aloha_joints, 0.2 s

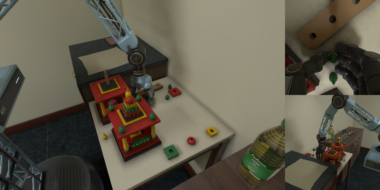R joints -21 52 -20 105 34 27 7, 707 54 784, 3 -1 -100, 87 -50 3, 20, tips 0 -21 175, 30 17 177, 0 22 178, -30 17 177. Torso joints 533. Base. Camera 504 -579 1364, 24 74 -63, 93 -36 -7
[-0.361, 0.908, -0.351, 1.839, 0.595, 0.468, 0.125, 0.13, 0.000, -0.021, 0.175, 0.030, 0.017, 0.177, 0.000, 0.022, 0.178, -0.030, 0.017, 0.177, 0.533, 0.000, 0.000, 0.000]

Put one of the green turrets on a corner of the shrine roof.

[-0.373, 0.882, -0.367, 1.848, 0.585, 0.487, 0.138, 0.03, 0.000, -0.017, 0.174, 0.030, 0.017, 0.177, 0.000, 0.016, 0.176, -0.030, 0.018, 0.177, 0.533, 0.000, 0.000, 0.000]
